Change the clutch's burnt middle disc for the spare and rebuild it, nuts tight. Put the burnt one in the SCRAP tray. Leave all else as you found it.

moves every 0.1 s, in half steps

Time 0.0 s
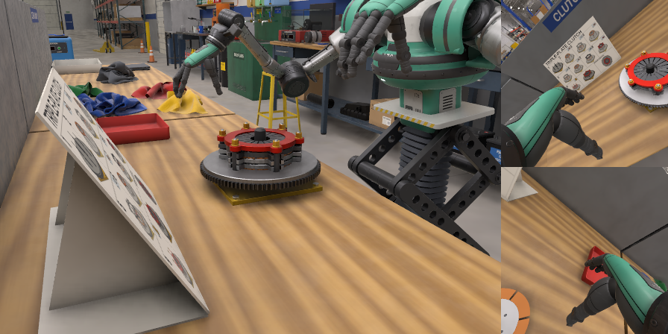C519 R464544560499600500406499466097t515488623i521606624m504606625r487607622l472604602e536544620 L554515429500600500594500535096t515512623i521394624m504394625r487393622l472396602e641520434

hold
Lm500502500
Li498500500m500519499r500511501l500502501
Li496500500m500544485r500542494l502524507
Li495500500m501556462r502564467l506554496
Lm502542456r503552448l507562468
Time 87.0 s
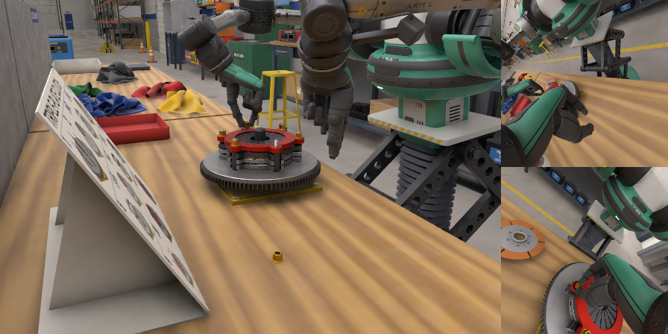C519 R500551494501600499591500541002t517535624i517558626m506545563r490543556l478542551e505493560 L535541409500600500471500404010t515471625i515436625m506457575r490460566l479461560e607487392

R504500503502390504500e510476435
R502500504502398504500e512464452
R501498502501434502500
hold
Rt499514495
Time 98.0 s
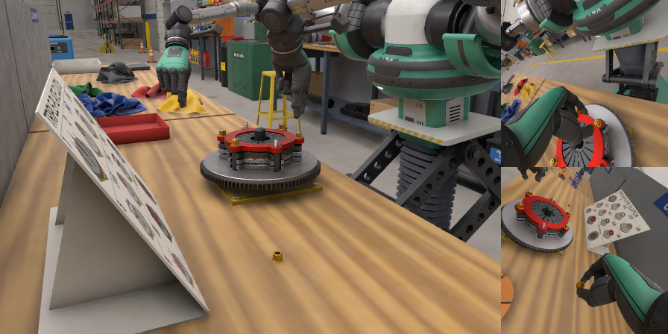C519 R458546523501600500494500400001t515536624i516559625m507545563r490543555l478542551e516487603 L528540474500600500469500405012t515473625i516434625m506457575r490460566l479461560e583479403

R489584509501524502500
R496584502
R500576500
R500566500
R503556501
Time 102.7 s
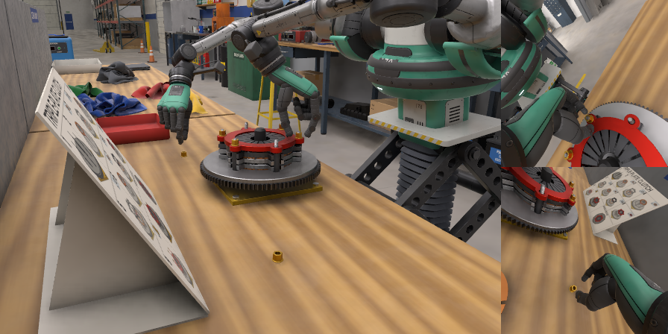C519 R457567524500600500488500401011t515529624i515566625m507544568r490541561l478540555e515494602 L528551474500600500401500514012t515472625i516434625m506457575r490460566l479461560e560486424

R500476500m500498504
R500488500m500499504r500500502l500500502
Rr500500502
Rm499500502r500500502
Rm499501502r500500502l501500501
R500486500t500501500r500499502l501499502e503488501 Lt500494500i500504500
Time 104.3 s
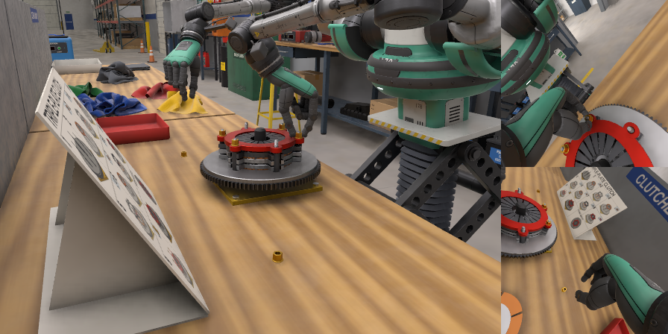C519 R463541529501600500459501409010t515529625i515564626m506543574r490540566l478539560e525486614 L527551474500600499400500493000t514464624i516441625m506456572r490460564l479461557e561487422

R524498519500536500500e527522533 L499498498500436500500m500500497r500500497l501499497e524496469
R524500519500536500500 L499498498502422499500m500500497
R524500519500536500500 L499498498502406499500m500500497r500500497l500500498e552500441
R524500519502536499500 L498498496500394500500t503486495m500500497r500499497l500500498
R524500519502538499500 L498498496500390500500e574486439
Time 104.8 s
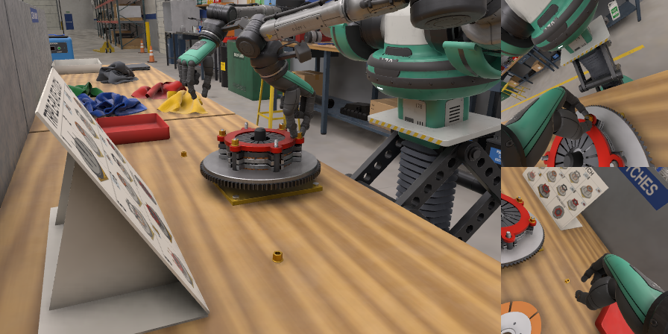C519 R469541534500600500431500428010t515529625i515564626m506543574r490540566l478539560e532491622 L527551474501600499433500426000t514463624i516441625m506456568r490460559l479460554e572487409

R524498519502538499500 L500498496501390502500m500500497r500499498l500499498
R522500520500536500500 L500496496501392502500e584478449
R521500518500534500500 L500498496503398501500
R520500516500534500500 L500496496503402501500m500499497r500499499l500499499e572460476
R519500514502532499500 L500496496501408502500
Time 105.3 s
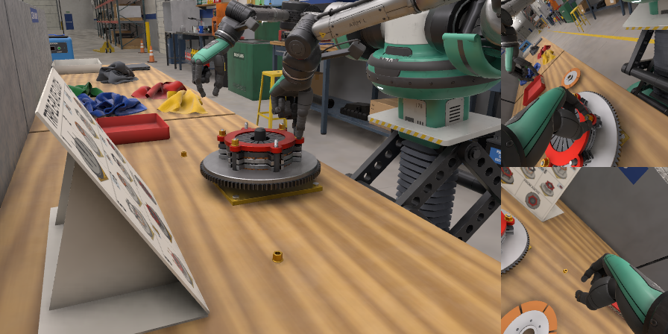C519 R474541539499600500411499455010t515529625i515564626m506543574r490540566l478539560e537494626 L527551473501600500522500403000t515463624i516440625m507456565r490459557l478459552e592480398

R517500514501526497500 L500496496501416502500e544452501
R514498513502522499500 L499494498501434502500t501487496r499499499
R512500509502520499500 L499496498501466502500
R511500508500516500500 L499496498500490500500
R507500505500512500500
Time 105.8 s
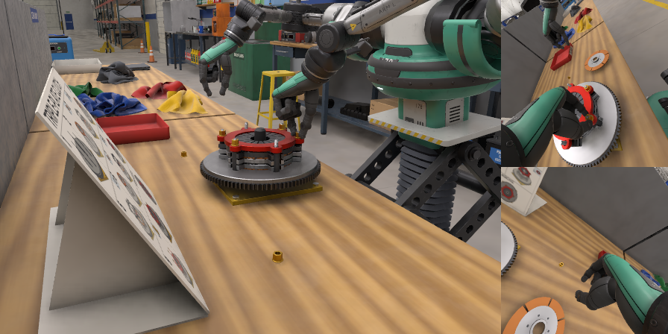C519 R478541542500600500403500474010t515529625i515564626m506543574r490540566l478539560e538495627 L527551472500600501564500423000t516463624i516440625m507455563r490458556l478458551e598471399

R506500503502508499500
R504500503502504499500
hold
hold
L499498498498492501500e501496502
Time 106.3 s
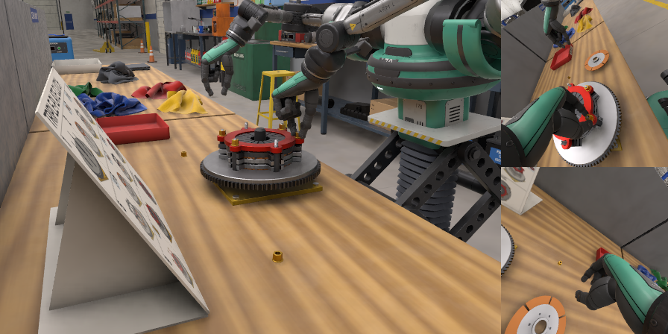C519 R479541543500600500403500478010t515529625i515564626m506543574r490540566l478539560e538495627 L527551472500600501565500424001t516463624i516440625m507455563r489458556l478458551e598470399

L500498500498482501500e504492503
L502498499499466498500e505488504
L504498498501452497500e505494502
L504498500499444498500e501514493
L504500500499438498500e491536487
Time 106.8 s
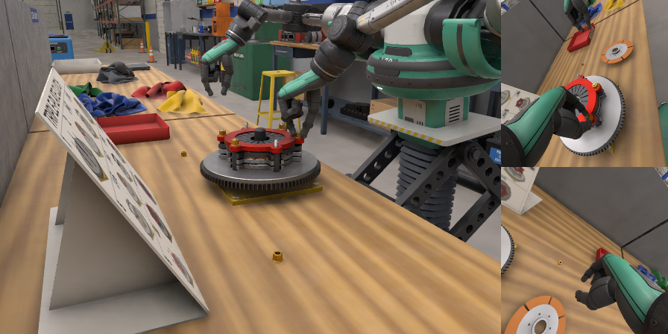C519 R479541543500600500403500478010t515529625i515564626m506543574r490540566l478539560e538495627 L527551472501600500589500454000t515463624i516440625m507455563r489458556l478458551e599470399

L502498499499432498500
L502498499499430498500
L502500499497426499500
L502500499497422499500
L502500499499416498500e430480550
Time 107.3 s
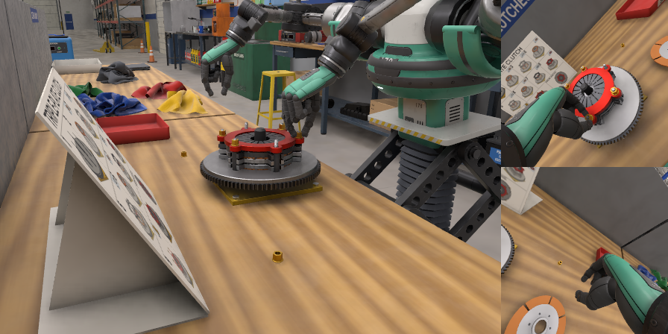C519 R479541543500600500403500478010t515529625i515564626m506543574r490540566l478539560e538495627 L528551472500600501598500520000t516463624i516440625m507455563r489458556l478458551e588472403

L499500498499412498500
L499500498497408499500e423486568
L499500498497412499500
L499500498497442499500
hold
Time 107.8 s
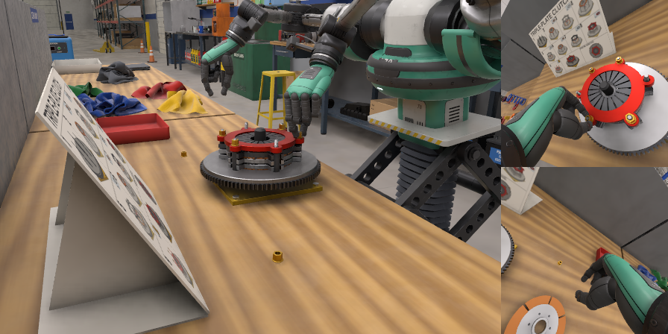C519 R479541543500600500403500478010t515529625i515564626m506543574r490540566l478539560e538496627 L528551473499600500564500577001t515465625i516442625m507455563r489458556l478458551e571470418

hold
hold
L501500497500492500500
L499500498500482500500
L498500501502466499500e481498524
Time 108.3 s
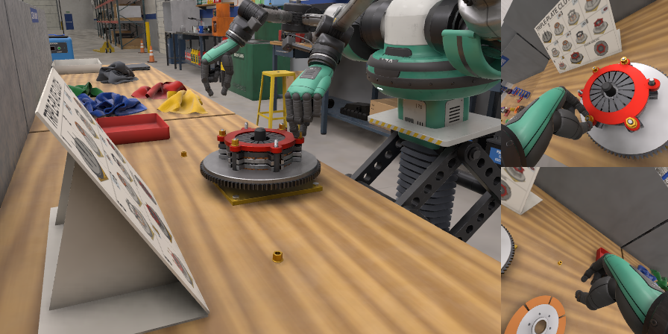C519 R479541543500600500403500478010t515529625i515564626m506543574r490540566l478539560e538496627 L528551473499600500557501582001t514465625i516442625m507455563r489458556l478458551e570470419

L498500501501450497500
L498500501499430498500
L499500503499416498500e467502548
L499500503500410500500e474494548
L499500503500416500500t503484495r500499499e481494540
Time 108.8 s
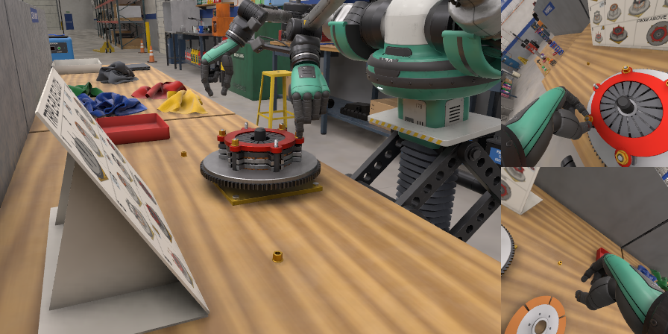C519 R479541542500600500403500478010t515529625i515564626m506543574r490540566l478539560e538495627 L528551474499600499491500600001t513464625i516441625m507455563r489458556l478458551e562470430

L501500502500446500500
L500500500
L500500500502496499500
hold
Lt503489497i502510497
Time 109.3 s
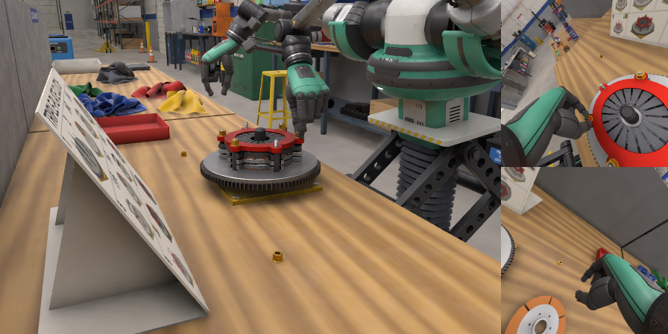C519 R479541542500600500403500478010t515529625i515564626m506543574r490540566l478539560e538495627 L528551474500600500475500597000t514463624i516441625m507455563r490457556l478458551e560470433

L500500500500502500500t501496499i501504499
L502500499500504500500t500501500i500499500
L502500499500512500500t500501500
L502500499500528500500t500502500i499498500
L501500497500560500500t500502500i499498500e519478485
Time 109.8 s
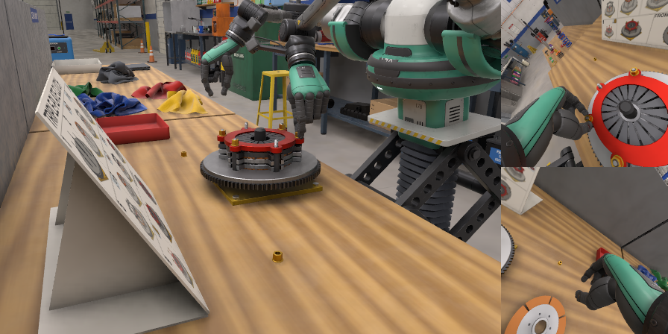C519 R479541543500600500403500478010t515529625i515564626m506543574r490540566l478539560e538495627 L528551474500600500491500600004t514466625i515439625m507455563r490457556l478458551e561470432

L501500497502590499500t500504500i500496500
L503498496500604500500i500498500
L502498495501608502500i500500499m500500501r500500501e554480441
L502498495503608501500t501502500i500501500m500500502r500501502l500501501
L503498496503606501500m500501507r500502506l501502505e575498424
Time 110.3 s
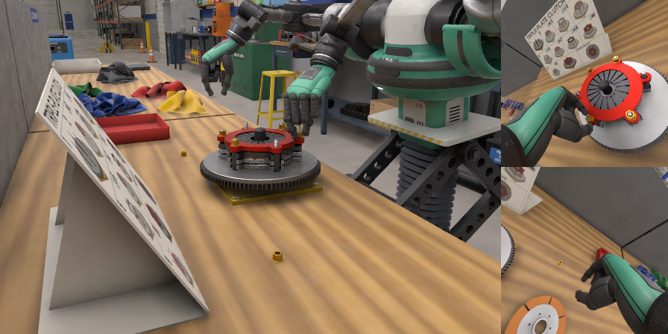C519 R479541542500600500403500477010t515529625i515564626m506543574r490540566l478539560e538495627 L528551473501600500576499565009t514470625i515437625m507455564r490458557l478459552e573465419

L503498496501604502500m500501505r500501504l500501504
L501498497501602502500t501500500i499500500m500501507r500503504l500501503e587520422
L499498498504600503500m500500505r500502504l501502503e587524434
L500498500504596503500m499500505l501501503
L500498500504588503500
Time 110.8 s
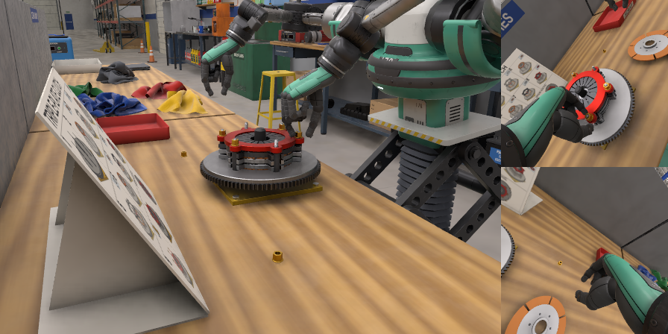C519 R479541542500600500403500478010t515529625i515564626m506543574r490540566l478539560e538495627 L528551472500600499598499479010t515471625i515435626m506457573r490461564l479462558e594469402

R500500500 L497498499503580501500r500499501
L496498500503574501500i500501500r500499501l500500501
L496498500504568503500i500502500r500499501l500500501e510530485
L496498500502564504500e501564477
L496498500501570502500i500501500r500500501e490590474
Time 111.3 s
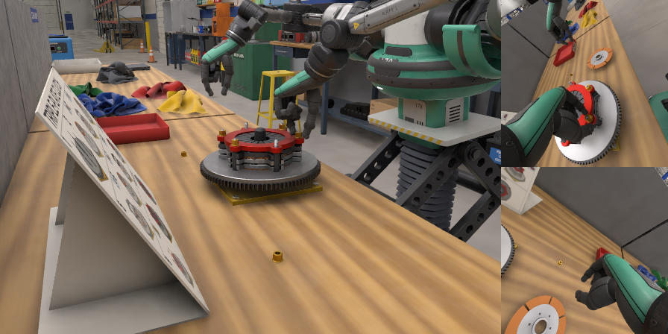C519 R479541542500600500403500478010t515529625i515564626m506543574r490540566l478539560e538495627 L527551472500600499565500424009t515470625i515436626m506457574r490460565l478461559e599476397

L497500499500578500500e474590487
L498502501500588500500
L497502504500596500500
L498502505500602500500i500500499
L498500505500604500500e419520540
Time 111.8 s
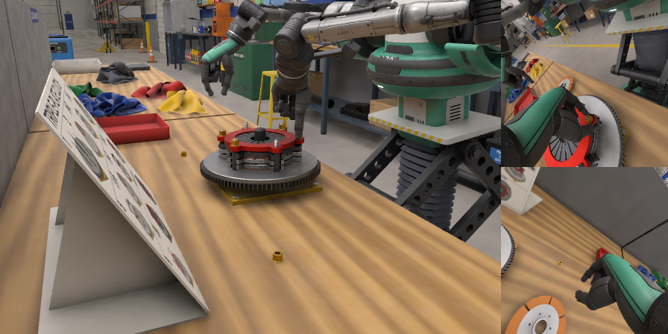C519 R479541542500600500403500478010t515529625i515564626m506543574r490540566l478539560e538494626 L527551473500600500485500401009t515470625i515437625m506456574r490460566l478461559e587493398

L500500504500606500500
L500500504500608500500e417504560
L499500503498608501500
L501500502498608501500e432486567
L503500501498608501500
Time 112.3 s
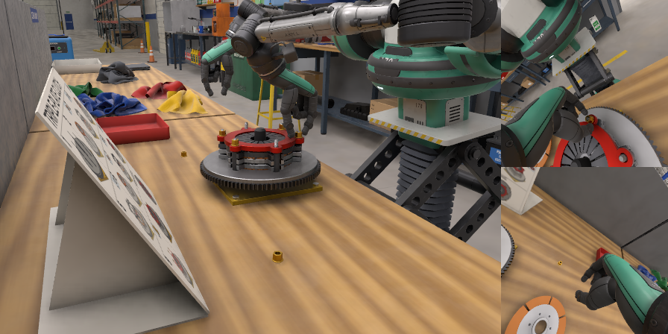C519 R479541542500600500403500478010t515529625i515564626m506543574r490540566l478539560e538495627 L527551474500600501409501458009t515470625i515437625m506456574r490460566l478461559e567494412

L503500501496608502500e451484561
L502502499496608502500e460464561
L501500497496608502500e472444557
L503498496496586502500e485446543
L503498496496544502500
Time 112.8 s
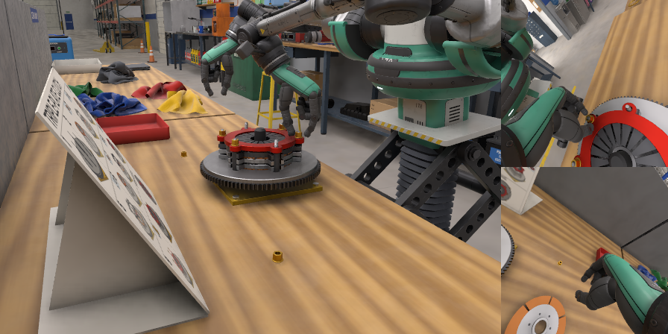C519 R479541543500600500403500478010t515529625i515564626m506543574r490540566l478539560e538495626 L528551474501600501409500542009t515470625i515437625m506456574r490460566l478461559e558485426

hold
L498502496
hold
Lt500494500i500503501
L500498500500498500500
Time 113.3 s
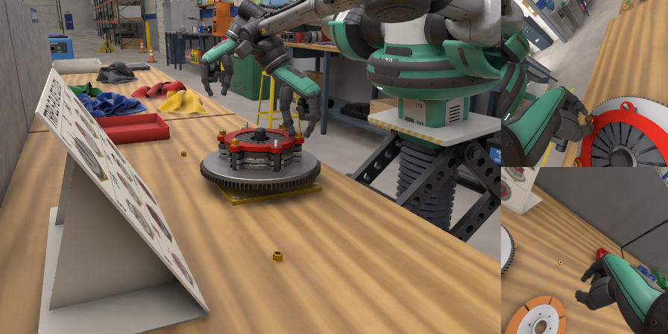C519 R479541542500600500403500478010t515529625i515564626m506543574r490540566l478539560e538495627 L528551474500600500410500544006t515468625i515437626m506456574r490460566l478461559e558484427

L500498500500496500500t500494499i500504500
L499500498500496500500t500499500i501507500
L499500498500490500500
L500500500498480501500t500497499i500502499
L500500500500456500500t501491497i501506497m500500499r500500499
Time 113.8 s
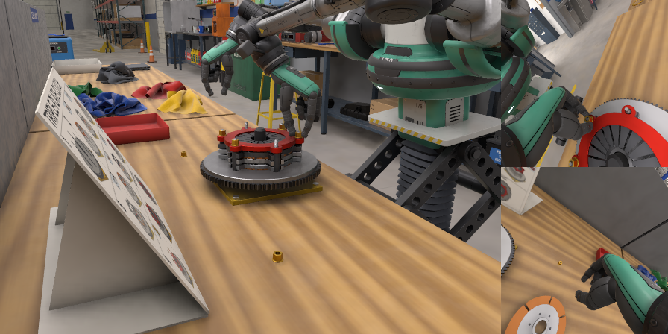C519 R479541542500600500403500478010t515529625i515564626m506543574r490540566l478539560e538495627 L528551474500600499405500532003t515466625i516441626m506456574r490460566l478461559e558485427

L497500499500424500500t502486495i502511495m501500497r500500497l501499498e518506470
L497498499500400500500t502484495i502514495l501499497
L499498498500392500500m500500497r500500497e542502443
L499498498501390502500m500500497r500500497l501500498
L499498498500390500500m500500497r500500497l500500498e562496434
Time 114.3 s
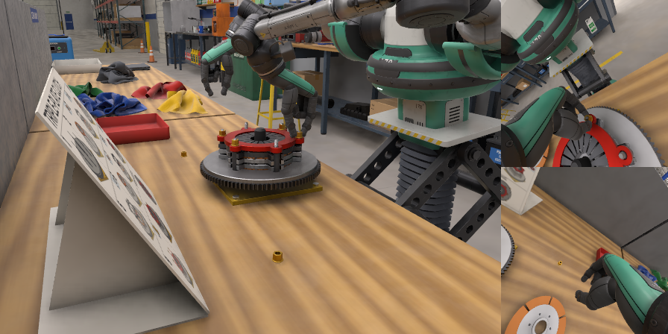C519 R479541542500600500403500477010t515529625i515564626m506543574r490540566l478539560e538496627 L527551474500600499417499444000t514464624i516441626m506456570r490460562l479460556e566486415

L501498497502392499500t503487496m500500497r500500497l500500498e568490437
L500498496503392501500
L500498496503394501500m500500497r500499497l500499498e581486444
L500498496501396502500
L502496495501400502500e577470466
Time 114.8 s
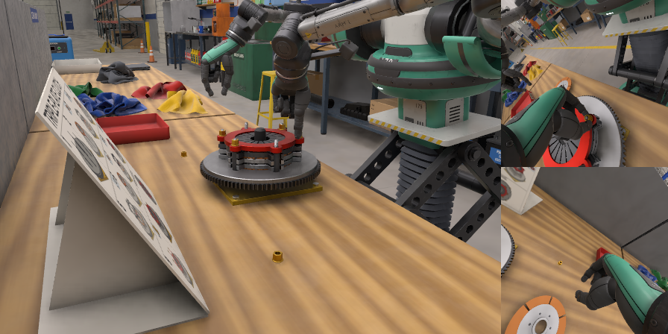C519 R479541542500600500403500478010t515529625i515564626m506543574r490540566l478539560e538495627 L527551473501600499499499400000t515463624i516441626m507456566r490459558l478459553e586483401

L503496496503406501500m500500497r500499498l500499498
L503496496503414501500
L503496496500420500500e545466494
L503496496500428500500m500499499r500498499
L504496498500434500500e518450515
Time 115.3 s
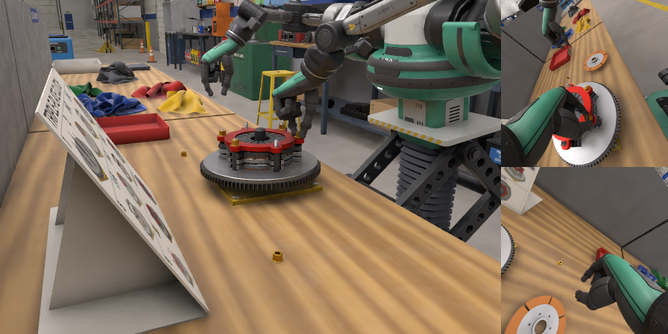C519 R479541542500600500403500478010t515529625i515564626m506543574r490540566l478539560e538495627 L527551472501600501568500426000t516463624i515440626m507455563r490458556l478459551e598473398

L504498498497438499500e507466512
L506498499497436499500e501506497
L505498497497432499500e493532488
L504500498498426501500
L504500498498422501500t501490496i503516494
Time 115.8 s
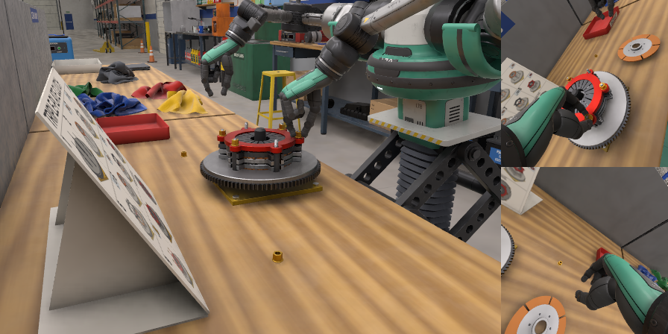C519 R479541542500600500403500478010t515529625i515564626m506543574r490540566l478539560e538495627 L527551472500600501598500481000t516463624i515440626m507455563r490457556l478459551e597473399

L502498499497416499500e442480532
L502500499496412497500
L500500500496406497500e415474565
L500500500497400499500t499488496
L501498502496396500500e415490581
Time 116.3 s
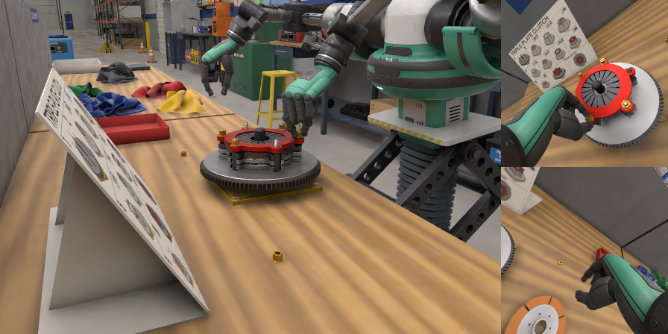C519 R479541542500600500403500478010t515529625i515564626m506543574r490540566l478539560e538495626 L527551473500600501579499562002t516465624i516442625m507455563r490457556l478459551e578469412

L499498503497394499500e426492582
L499500503497394499500e440496577
L499498503497392499500t502486495
L501498502499392498500e458522548
L501498502500402500500e472510541
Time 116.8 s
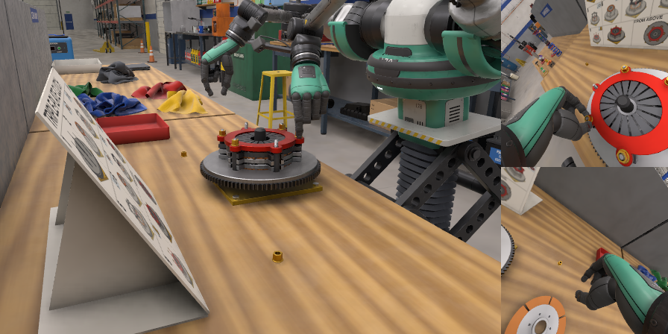C519 R479541542500600500403500478010t515529625i515564626m506543574r490540566l478539560e538495626 L528551474500600500493500600001t514465624i516442625m507455563r490457556l478459551e562470429

L500498500500440500500
L500498500t504486496e497496511
hold
L500498500500500500500
hold
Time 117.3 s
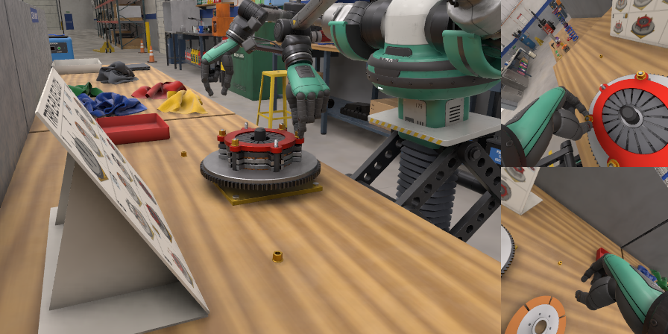C519 R479541542500600500403500478010t515529625i515564626m506543574r490540566l478539560e538495627 L528551474500600500475500597001t514465624i516442625m507455563r490457556l478459551e561470432

Lt503490497i501510497
L500498500500502500500t500497499i500503499
L502498499500504500500t500501500i500499500
L502500499500514500500t500502500i500499500
L502500499500532500500t500502500i500498500
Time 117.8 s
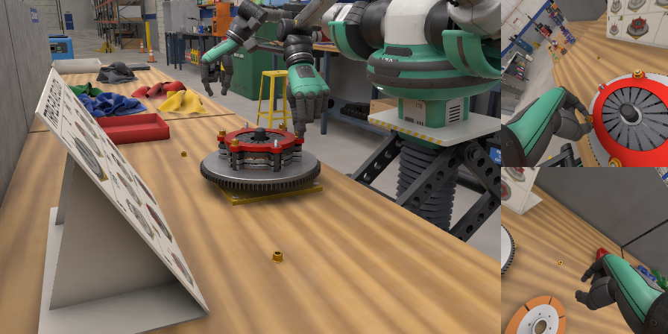C519 R479541542500600500403500478010t515529625i515564626m506543574r490540566l478539560e538495627 L528551474500600500483500599005t514467624i516440626m507455563r490457556l478459551e561470432

L502500499500564500500t500502500i500498500
L501498497501592502500t500503500i500497500e531478469
L503498496501604502500i500498500
L503498494500606500500m500502503r500502504l500500502e554482441
L502500495502606499500t501501500i499499500m500501504l500501503
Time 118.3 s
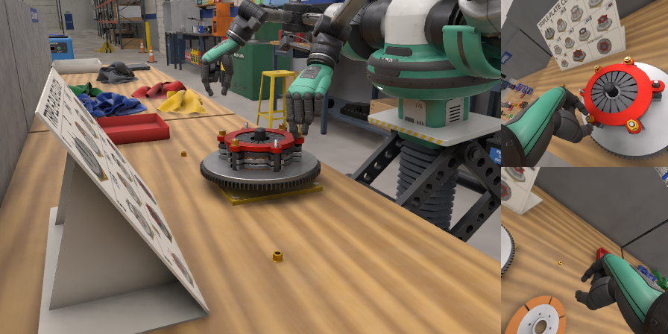C519 R479541542500600500403500477010t515529625i515564626m506543574r490540566l478539560e538495627 L528551473500600500563500577008t514470624i516437625m507456564r490458558l478459552e570465422

L503500496503606501500m500501508r500502507l501502506e577498423
L503498496504604503500m500499505
L501498497502602504500m500500503r500501504l500500503e589518426
L501498497501600502500m499500502l500500502
L500498500503596501500r500500502l500500502
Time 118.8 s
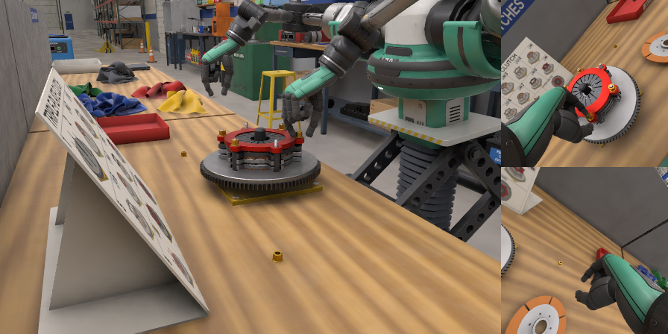C519 R479541542500600500403500478010t515529625i515564626m506543574r490540566l478539560e538495627 L528551472501600499600499494009t515470624i515436626m506456571r490460564l478460558e591468404

L498498501504588503500m500500502e560516467
L497498499504580503500m500500502r500500502
L497498499503572501500m500500502
L496496500503566501500m500500502e506538483
L496498500501566502500e499568473
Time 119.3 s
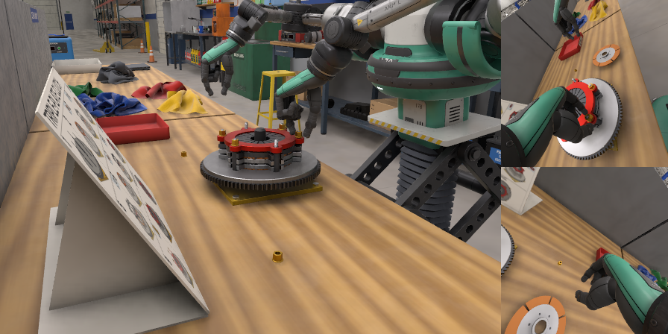C519 R479541543500600500403500478010t515529625i515564626m506543574r490540566l478539560e538495627 L528551472501600500573499431009t515470624i515436626m506457574r490460566l478460559e600473398

L496500500501572502500e489594472
L498502501501580502500e474588487
L498502501500588500500
L497500504500596500500
L498500505501602502500
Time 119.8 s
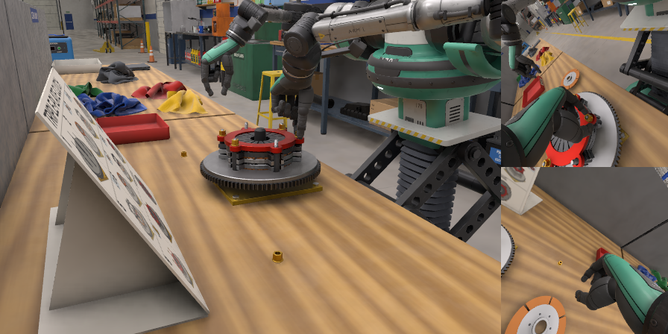C519 R479541542500600500403500478010t515529625i515564626m506543574r490540566l478539560e538495627 L527551473501600500502500400009t515470624i515436626m506456574r490460566l478460559e591491396

L498502505501606502500e418516543
L500502504500606500500
L500500504498608501500l500501501
L502500504498608501500e425504562
L501500502498608501500e432482567
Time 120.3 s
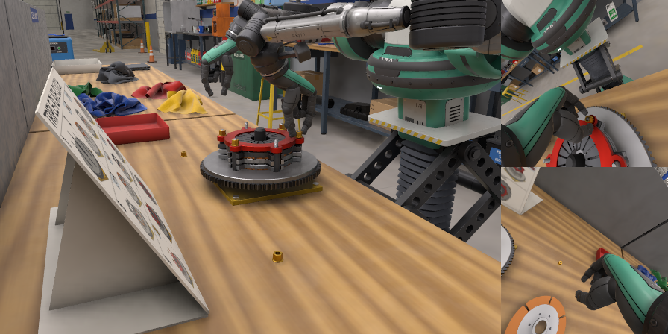C519 R479541542500600500403500478010t515529625i515564626m506543574r490540566l478539560e538495626 L528551474500600501418501443009t515470624i515436626m506456574r490460566l478461560e571495409

L503502501496608502500
L503500501496608502500e451480564
L502502499496608502500e460458563
L500500496496608502500e475438555
L502498495496580502500
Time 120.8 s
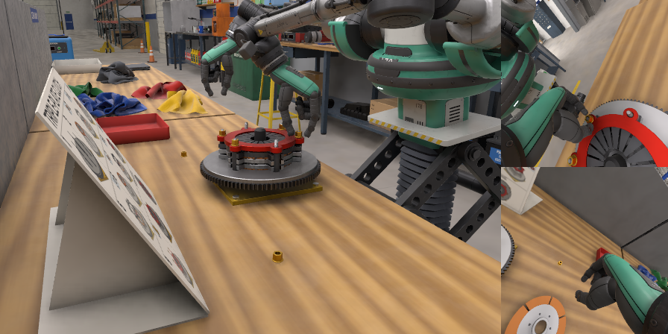C519 R479541542500600500403500478010t515529625i515564626m506543574r490540566l478539560e538495626 L528551474500600501407500535009t515470624i515436626m506456574r490460566l478461560e559486425

L503498496496538502500
L501500497
hold
Lt500499500i500501500
Lt500495500i500505500
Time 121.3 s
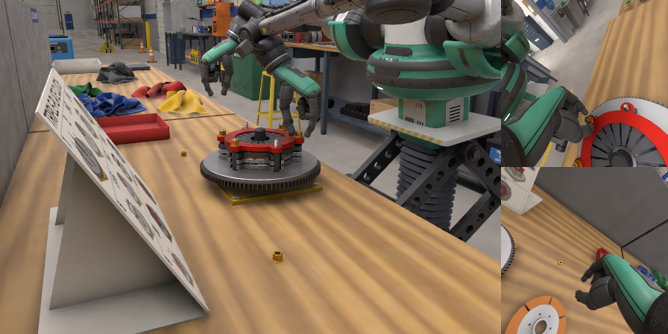C519 R479541542500600500403500478010t515529625i515564626m506543574r490540566l478539560e538495627 L528551474500600500410500544008t515470624i515437626m506456574r490460566l478461560e558485427

L500500500500498500500
Lt500495500i501506500
L500500500500496500500t500501500i501506500
L500500500500488500500t500501500i501506500e502496499
L500500500500478500500t501494498i501505498r500500499l501500499
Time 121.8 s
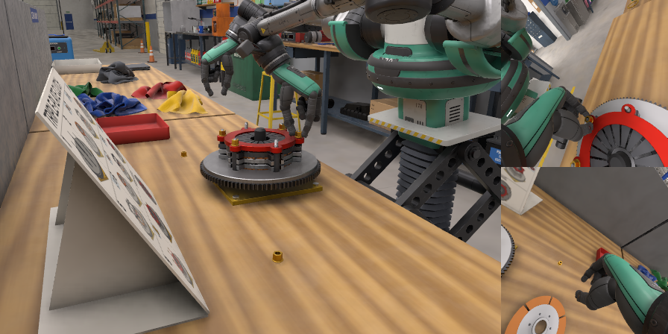C519 R479541542500600500403500478010t515529625i515564626m506543574r490540566l478539560e538495627 L528551474500600499407500537004t515468625i516443627m506456574r490460566l478461560e559485426

L497500499500454500500t501487496i501509496m500500497r500500497l501499498
L497500499500420500500t501483495i502514494l501500497e516508471
L497498499500398500500i502514494m500500497r500500497l501500497
L499498498500392500500t503486496m500500497r500500497l501500497e542504443
L499498498503390501500m500500497e554498436
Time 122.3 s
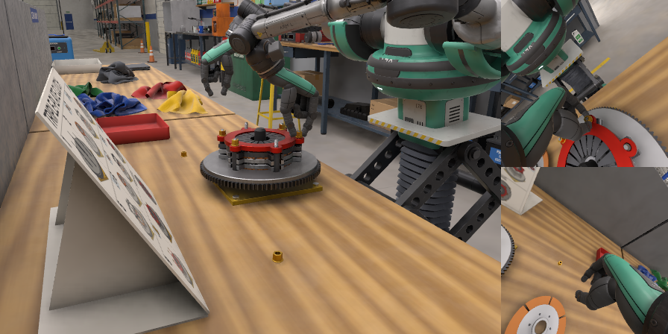C519 R479541542500600500403500478010t515529625i515564626m506543574r490540566l478539560e538495627 L528551474500600499408500460001t514465624i516442625m506456570r491460562l480461556e564486418

L499498498503390501500m500500497r500500497l500500498
L498498496502392499500m500500497r499500497l500500498e570492436
L500498496500392500500
L500496496500394500500m500500497r500499497l500499498e580482447
L502496495503398501500
